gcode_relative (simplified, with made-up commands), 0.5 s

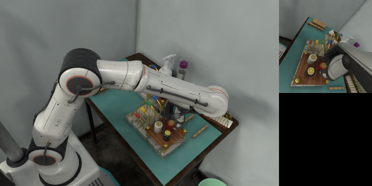R 536 -187 129, -4 2 -100, 38 92 0, 29, tips 21 39 177, 34 90 178, 9 88 178, -15 61 79, -32 60 72. Base. Camera 44 -465 808, 51 52 -69, 75 -66 5

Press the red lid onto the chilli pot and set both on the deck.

G91 G1 X0.9 Y1.8 Z1.4 A0.0 B0.0 C0.0 S36.5
M100 (thumb) 0.0 -11.3 1.3
M100 (index) 1.2 6.7 1.2
M100 (middle) 0.0 7.6 1.3
